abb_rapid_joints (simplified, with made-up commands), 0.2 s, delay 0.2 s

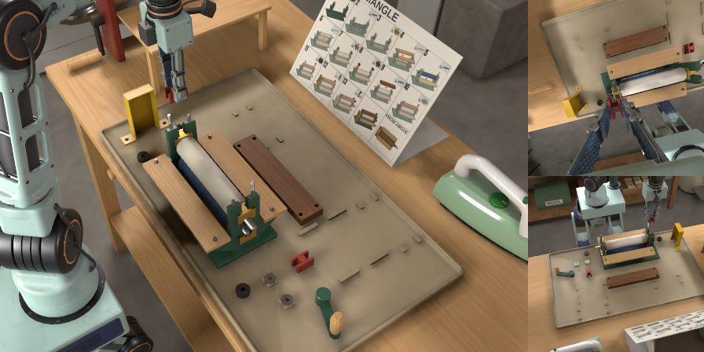R joints -50 7 -21 102 3 72 28, 392 211 279, 0 0 -100, -1 -100 0, 25. Torso joints 368. Base. Camera -9 -695 1112, 37 55 -75, 83 -56 0
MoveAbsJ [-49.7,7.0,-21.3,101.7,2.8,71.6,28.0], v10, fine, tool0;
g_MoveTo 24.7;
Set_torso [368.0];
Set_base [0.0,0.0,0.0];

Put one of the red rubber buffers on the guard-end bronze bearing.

MoveAbsJ [-48.7,10.0,-20.6,108.5,4.0,62.1,26.8], v150, fine, tool0;
g_MoveTo 0.0;
Set_base [-0.1,0.1,0.0];
